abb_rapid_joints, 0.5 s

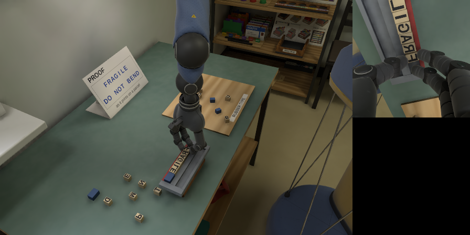R joints 105 23 -120 112 -63 3 -130, 680 -56 83, 2 -1 -100, 59 -81 2, 10, tips 0 -17 177, 15 19 179, -15 11 175. Torso joints 665. Camera 782 595 797, -7 -75 -66, -99 14 -4
MoveAbsJ [105.5,23.0,-120.0,112.0,-63.3,3.3,-129.5], vmax, fine, tool0;
g_MoveTo 9.5;
Set_thumb [0.0,-17.2,176.8];
Set_index [15.2,19.1,178.6];
Set_middle [-15.2,10.6,175.3];
Set_torso [665.5];

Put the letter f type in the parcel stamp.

g_MoveTo 17.8;
Set_thumb [0.0,-21.9,176.9];
Set_index [15.2,24.0,178.2];
Set_middle [-15.2,14.9,175.3];
